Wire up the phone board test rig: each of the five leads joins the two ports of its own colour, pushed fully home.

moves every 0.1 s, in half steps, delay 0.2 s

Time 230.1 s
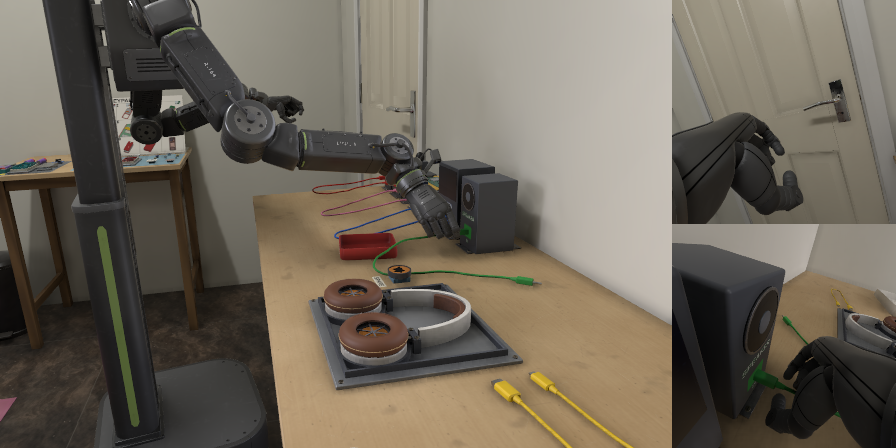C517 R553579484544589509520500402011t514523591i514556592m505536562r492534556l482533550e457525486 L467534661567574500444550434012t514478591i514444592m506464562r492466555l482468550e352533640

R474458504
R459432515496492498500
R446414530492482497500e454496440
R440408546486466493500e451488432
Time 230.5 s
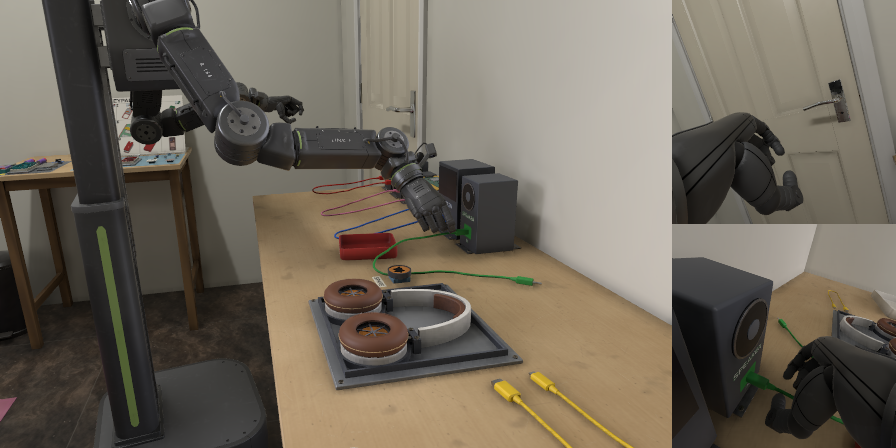C517 R550572485545589509521499402010t514523591i515556591m505536562r492534556l482533550e452526482 L468534661567575500444550434012t514478591i514444592m506464562r492466555l482468550e352533640

R441412560483452491500e453480428
R445422566481442489500
R449430570481440487500
R453436571481438485500
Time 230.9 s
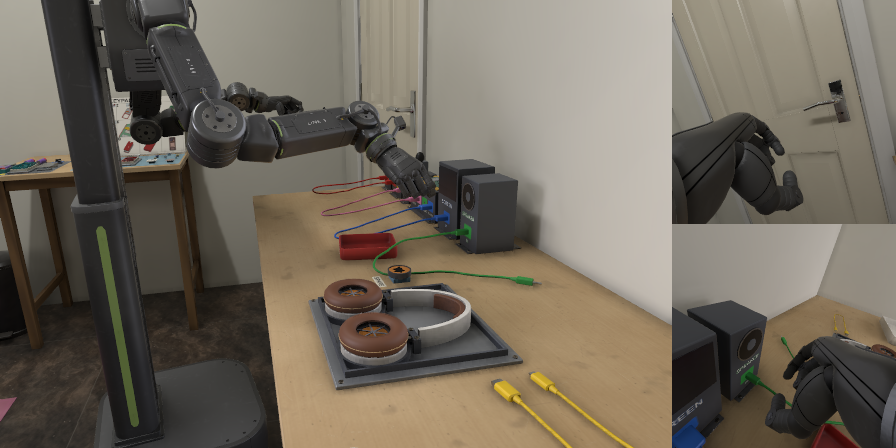C517 R540557494547588512544488411010t514523591i515556591m505536562r492534556l482533550e444523469 L467534661567574500444550434012t514478591i514444592m506464562r492466555l482468550e352533640

R457442573483438483500
R457446573485438481500e480456448
R456450575488440479500e483456453
R456454577490440477500e487456457
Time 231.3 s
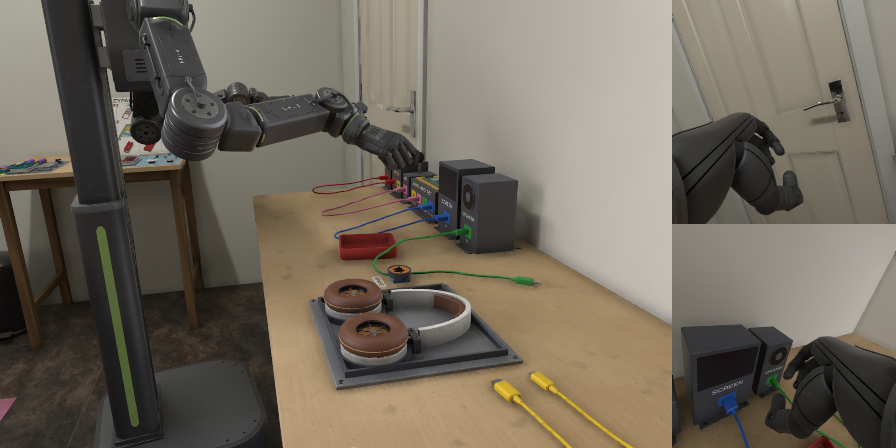C517 R532546507550584520571473435010t514523591i515556591m505536562r492534556l482533550e439517460 L467534661567574500444550434012t514478591i514444592m506464562r492466555l482468550e352533640

R454458579492440477500
R452462583494440477500
R450466585496442478500
R450474583497452480500
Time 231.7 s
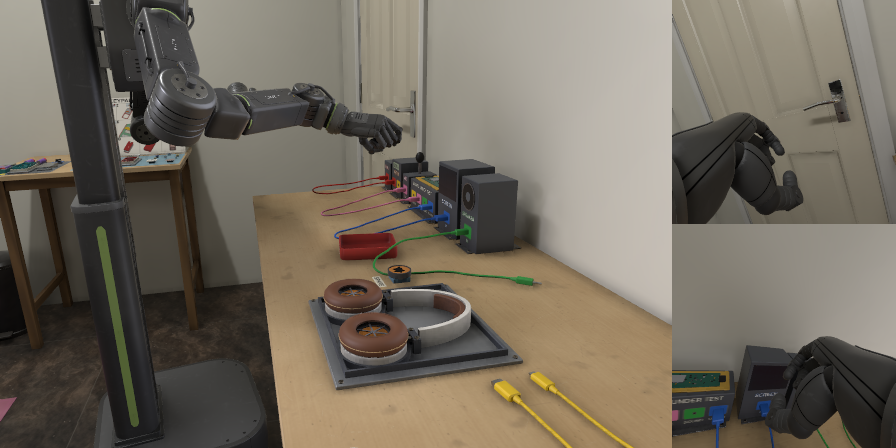C517 R523537523551578535585458470010t514523591i515556591m505536562r492534556l482533550e437510453 L467534661567575500444550434012t514478591i514444592m506464562r492466555l482468550e352533640

R452482575499464486500e496504502
R466490550501480492500e500506504
hold
R493498508
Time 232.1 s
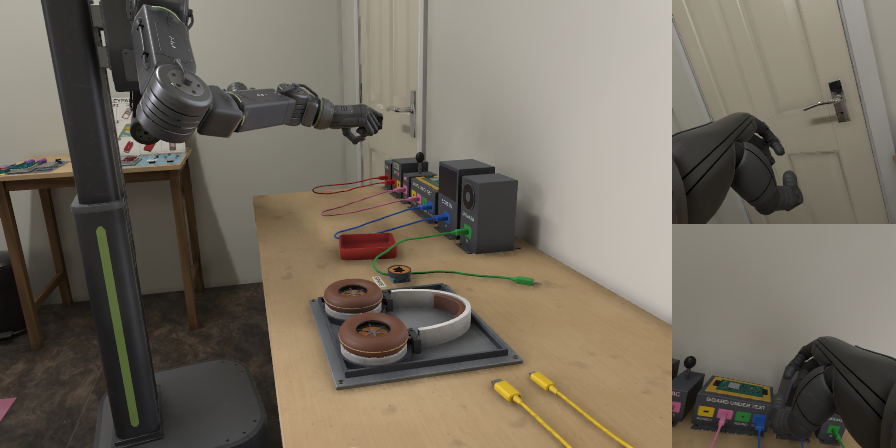C517 R516535534550575544586451487010t514523591i515556591m505536562r492534556l482533550e436510453 L467534661567574500444550434012t514478591i514444592m506464562r492466555l482468550e352533640

hold
hold
B500499500
B500494496
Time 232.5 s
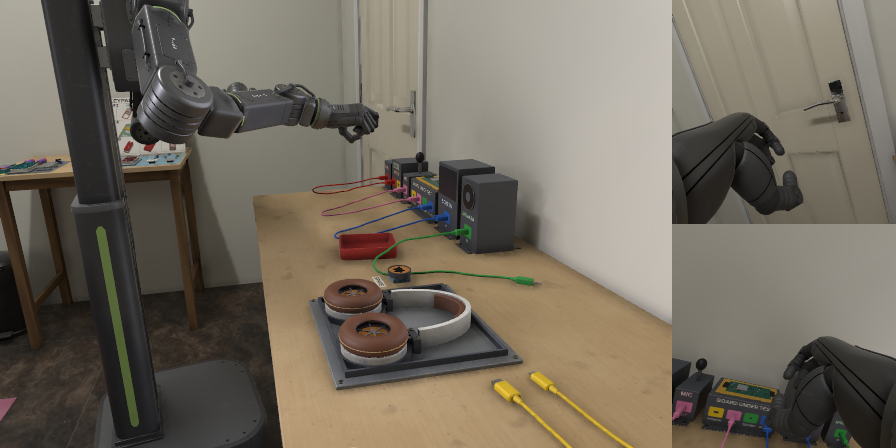C517 R516534535549575545586451488010t514523591i515556591m505536562r492534556l482533550e436510453 L467534661567575500444550434012t514478591i514444592m506464562r492466555l482468550e352533640

B499485489
B498473481
B497463474
B496454468
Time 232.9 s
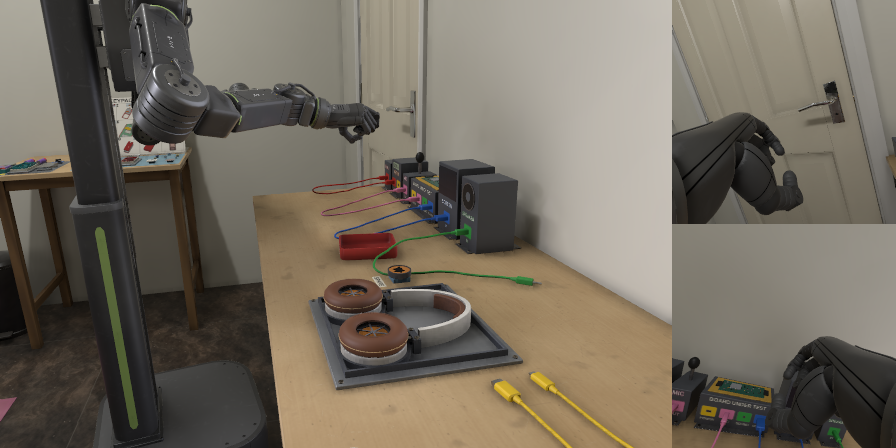C517 R517534523551575542585450484010t514523591i515556591m505536562r492534556l482533550e434510446 L474535651567574497442550436012t514478591i514444592m506464562r492466555l482468550e357533635

R500500492 B494446463
B494441460
B494438457
B493437456
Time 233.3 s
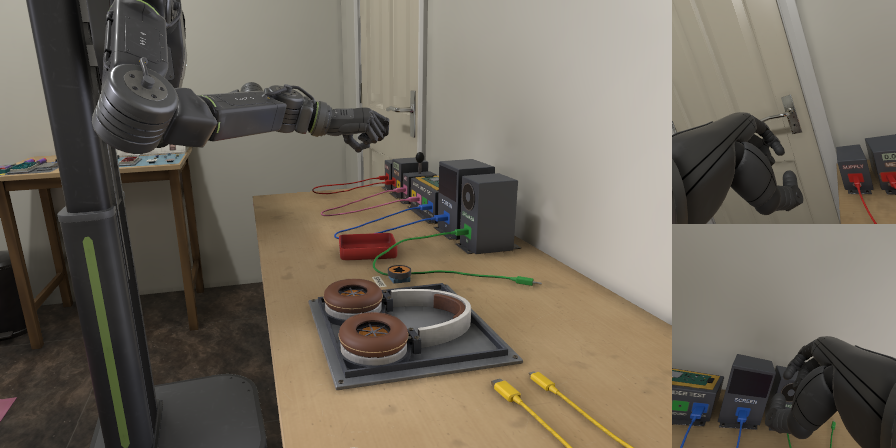C517 R518534490555575538584451476010t514523591i515556591m505536562r492534556l482533550e428510419 L488534620566574491436550442012t514478591i514444592m506464562r492466555l482468550e371533615

B493438456
B494441459
B495445462
B495452467
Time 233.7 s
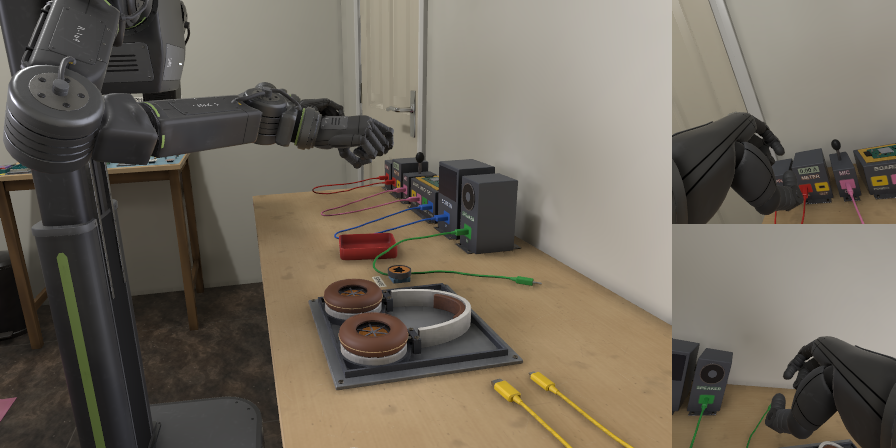C517 R515534446559575530580451465010t514523591i515556591m505536562r492534556l482533550e416510388 L501534579564575483429550451012t514478591i514444592m506464562r492466555l482468550e385533590

B496461473
B497471480
B499482487
B500492494
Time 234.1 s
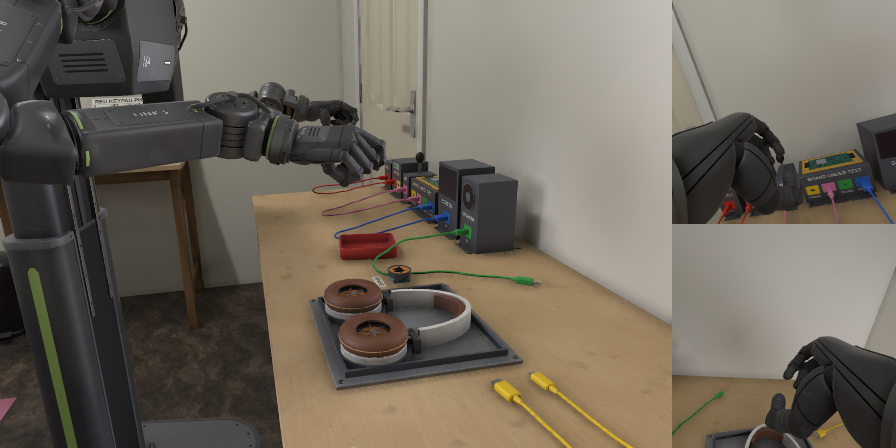C517 R509535417562574525577451459010t514523591i515556591m505536562r492534556l482533550e406510368 L507534552563575478425550457012t514478591i514444592m506464562r492466555l482468550e392533572

B502493495
B504485490
B507473482
B510462474
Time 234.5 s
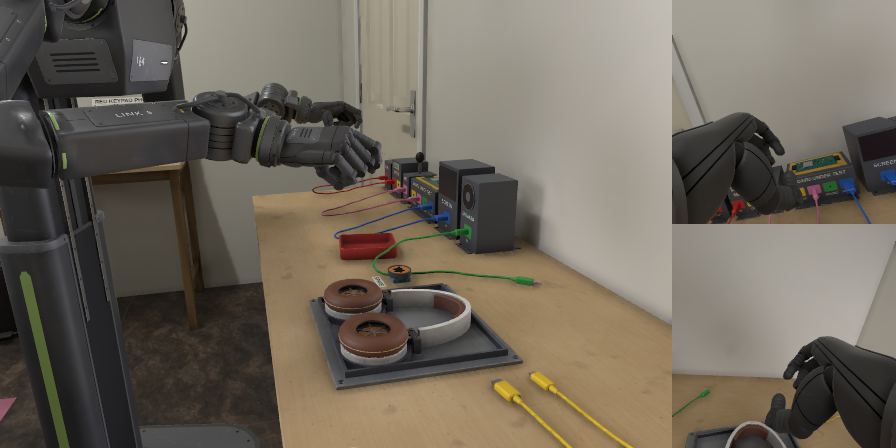C517 R508534412562575523575450457010t514523591i515556591m505536562r492534556l482533550e404510363 L509535547562574475424550458012t514478591i514444592m506464562r492466555l482468550e395533567

B512453468
B513446463
B514441460
B515438458
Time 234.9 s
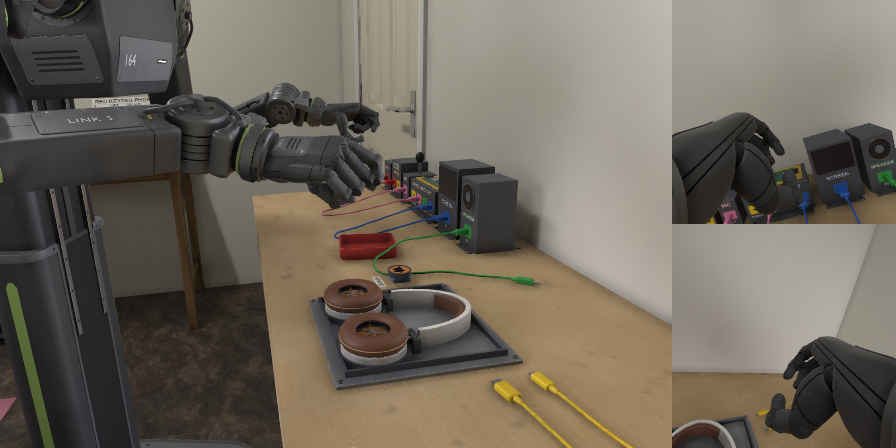C517 R506535380564575518571451450010t514523591i515556591m505536562r492534556l482533550e398510343 L519534514560575470420550466012t514478591i514444592m506464562r492466555l482468550e407533547

B516437457
B515439458
B514442460
B513448464
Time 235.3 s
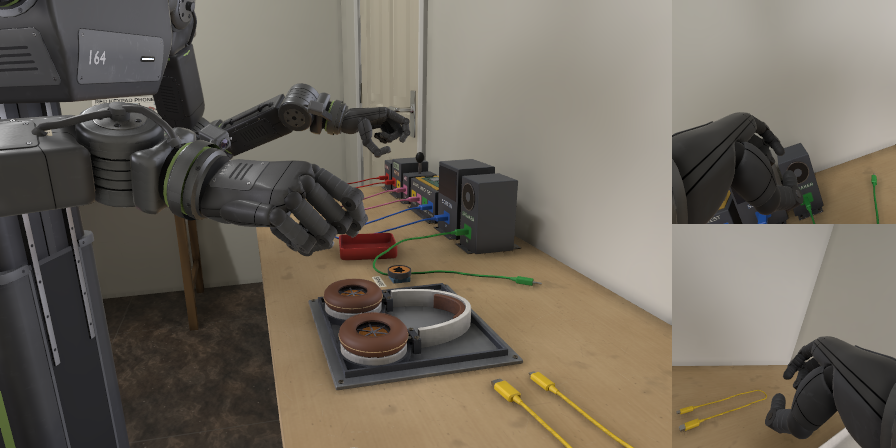C517 R497535335566575509564451441010t514523591i515556591m505536562r492534556l482533550e386510316 L529534465555575462416550477012t514478591i514444592m506464562r492466555l482468550e421533518

B511455469
B509465476
B507475483
B504486490
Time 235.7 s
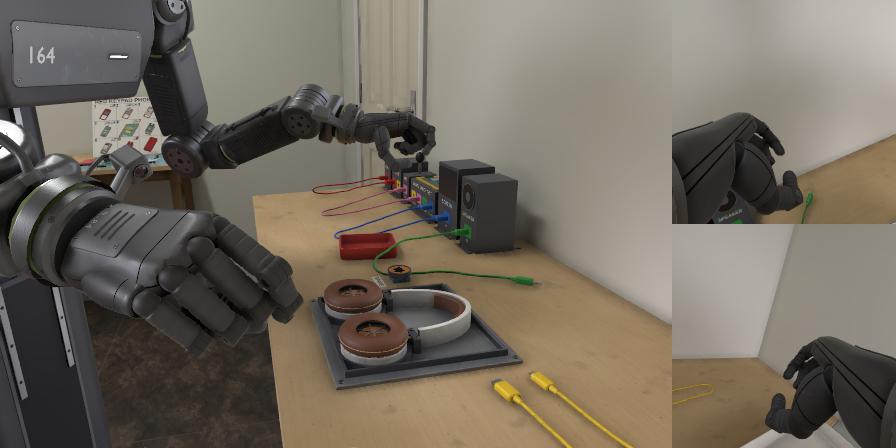C517 R488535308567575503558451435010t514523591i515556591m505536562r492534556l482533550e375510298 L531534435552575458415550485012t514478591i514444592m506464562r492466555l482468550e429533495

hold
hold
hold
hold
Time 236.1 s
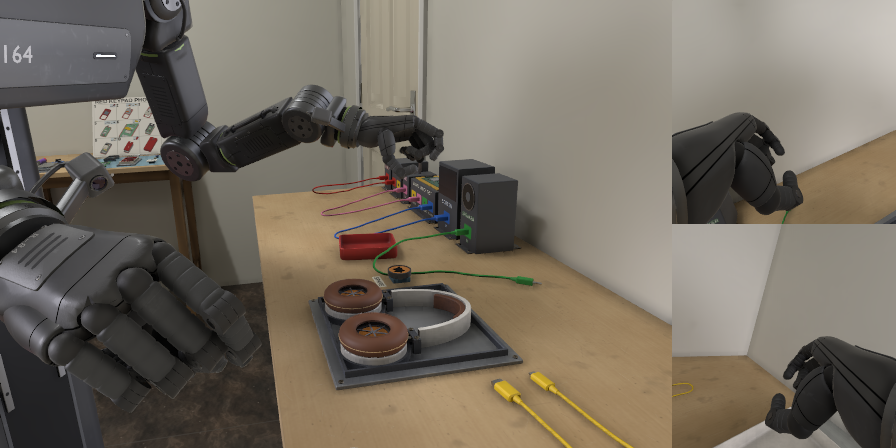C517 R487534305567575502557451435010t514523591i515556591m505536562r492534556l482533550e373510294 L532534432551575457415550486012t514478591i514444592m506464562r492466555l482468550e430533491

hold
hold
hold
hold
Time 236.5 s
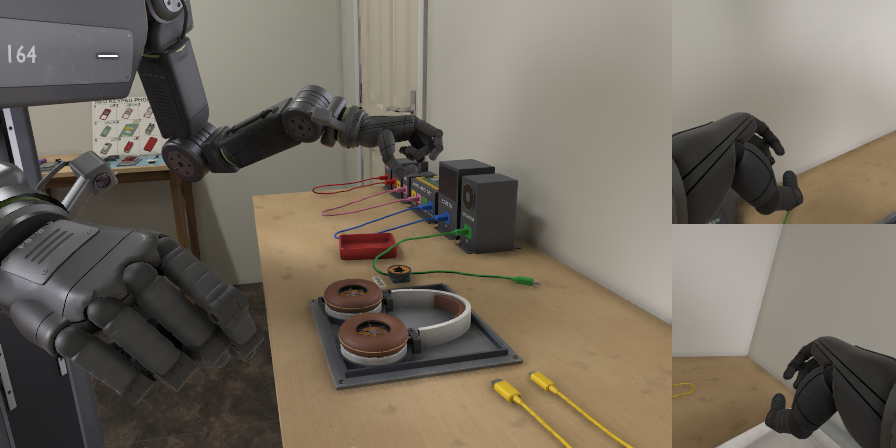C517 R487534305567575502558451435010t514523591i515556591m505536562r492534556l482533550e373510294 L532534432551575457415550486012t514478591i514444592m506464562r492466555l482468550e430533490

E501500
E513500
E538500
E571500
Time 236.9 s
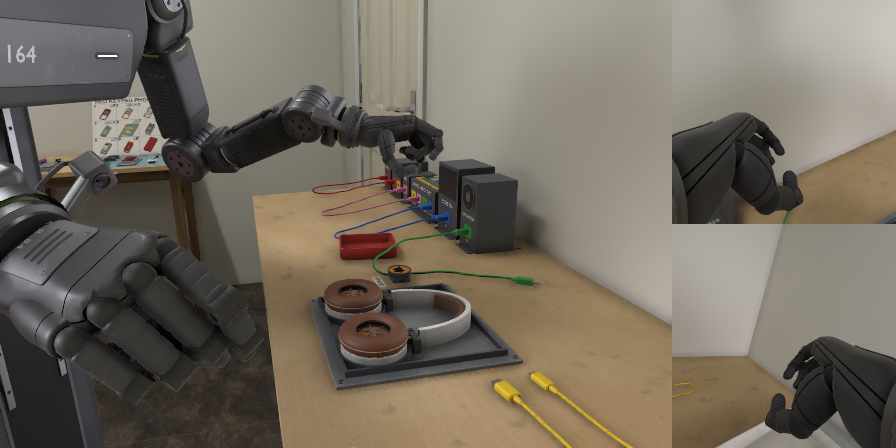C517 R487534305567575502557451435010t514523591i515556591m505536562r492534556l482533550e373510294 L532534432551574457415550486012t514478591i514444592m506464562r492466555l482468550e430533490

E604500
E629500
E645500
E649500
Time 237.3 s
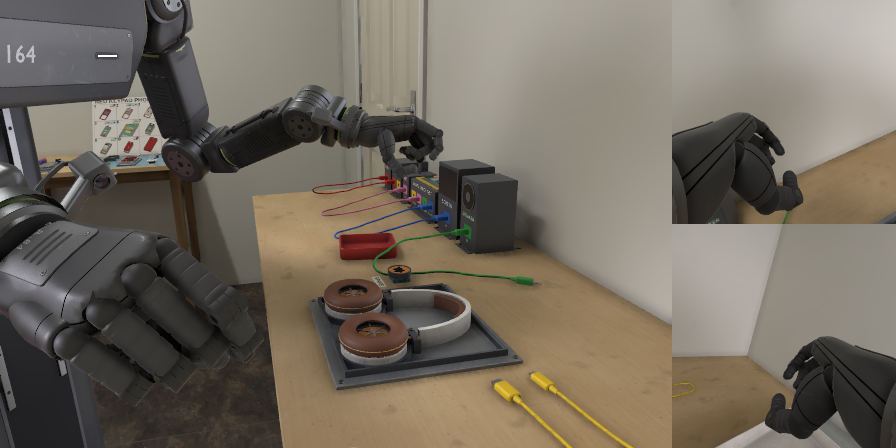C517 R487534305567575502557451435010t514523591i515556591m505536562r492534556l482533550e373510294 L532534432551575457415550486012t514478591i514444592m506464562r492466555l482468550e430533490

E641500
E621500
E592500
E557500
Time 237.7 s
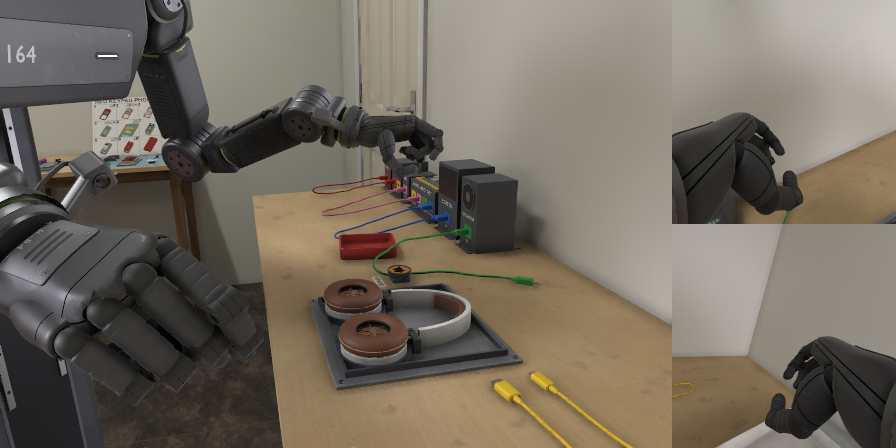C517 R487534305567575502557451435010t514523591i515556591m505536562r492534556l482533550e373510294 L532534432551575457415550486012t514478591i514444592m506464562r492466555l482468550e430533490

hold
hold
hold
hold
